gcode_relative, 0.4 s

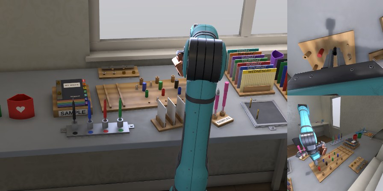R 552 29 52, 0 0 -100, -92 -39 0, 12. Camera -1189 -23 1047, 84 13 -52, 17 -98 3

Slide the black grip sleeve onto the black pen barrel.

G91 G1 X-46.6 Y54.7 Z48.1 A-0.2 B0.0 C-0.6 S0.4
